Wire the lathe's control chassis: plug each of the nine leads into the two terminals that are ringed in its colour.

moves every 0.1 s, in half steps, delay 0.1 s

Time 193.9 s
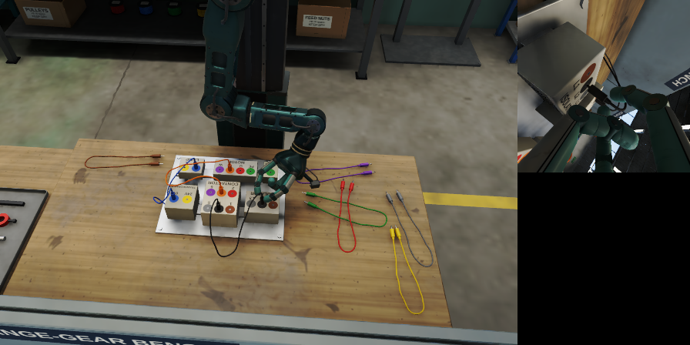C551 R503733417434535433477406474027t500529607i516509652m484509653e473688464

hold
hold
hold
Ri484491493m516491492
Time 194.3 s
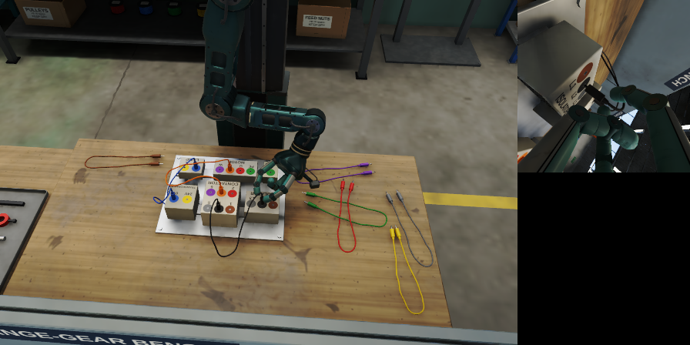C551 R503733417434535433477406474027t500529607i516509652m484509653e473688464

Ri482489489m518489489
Ri482490488m518490488
Ri483490487m517490487
Ri483490487
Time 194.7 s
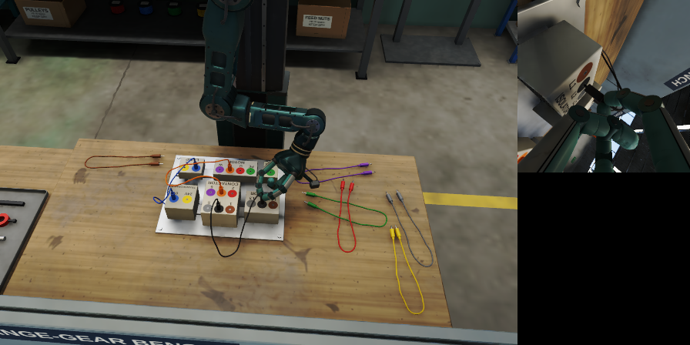C551 R503733417434535433477406474015t500529607i508505649m492505649e473688464

Rt500500498
hold
hold
hold
